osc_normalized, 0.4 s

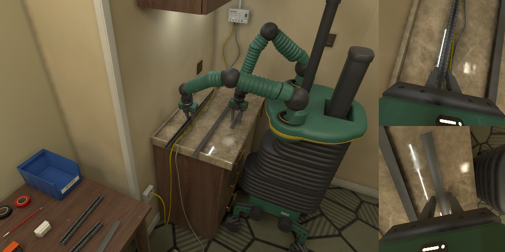R 374 -22 53, 0 0 -100, -100 0 0, 37. L 635 112 73, 2 -34 -94, -100 0 -2, 24. Base. Camera 77 1329 999, 34 -73 -60, -90 -43 1

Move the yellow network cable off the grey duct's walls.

[0.007, -0.011, 0.113, -0.001, 0.001, 0.007, 0.28, 0.000, 0.000, 0.000, 0.000, 0.000, 0.000, 0.74, 0.000, 0.000, 0.000]
